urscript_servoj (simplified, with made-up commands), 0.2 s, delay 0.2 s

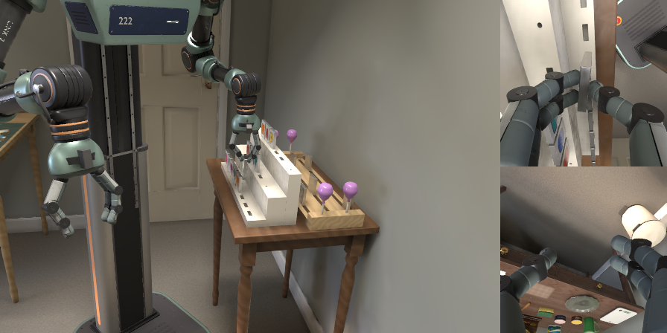R joints -8 32 120 30 -96 -75, 410 -338 265, 21 0 -98, 0 100 0, 56, tips 0 -37 145, 12 36 146, -12 36 146. L joints -43 21 132 13 -86 62, 200 292 179, 3 4 -100, -66 -75 -4, 5, tips 0 12 145, 12 -10 147, -12 -11 147. Torso joints 928. Base. Camera 1022 -611 630, -62 70 -37, 73 68 6
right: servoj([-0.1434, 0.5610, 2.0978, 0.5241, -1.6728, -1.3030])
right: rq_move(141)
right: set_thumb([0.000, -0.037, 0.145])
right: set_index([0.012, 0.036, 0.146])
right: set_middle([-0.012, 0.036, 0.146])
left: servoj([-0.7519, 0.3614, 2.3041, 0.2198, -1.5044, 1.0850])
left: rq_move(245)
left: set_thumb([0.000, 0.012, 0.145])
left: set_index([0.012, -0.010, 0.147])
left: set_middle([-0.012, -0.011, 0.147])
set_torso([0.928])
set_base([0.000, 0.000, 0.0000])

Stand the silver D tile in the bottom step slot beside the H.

right: servoj([-0.1446, 0.5629, 2.0983, 0.5257, -1.6709, -1.3019])
right: set_index([0.012, 0.037, 0.146])
right: set_middle([-0.012, 0.037, 0.146])
left: servoj([-0.7459, 0.2874, 2.1177, 0.1709, -1.3421, 1.1325])
left: rq_move(255)
left: set_thumb([0.000, 0.001, 0.140])
left: set_index([0.012, -0.001, 0.143])
left: set_middle([-0.012, -0.004, 0.144])
set_base([0.000, 0.000, -0.0003])
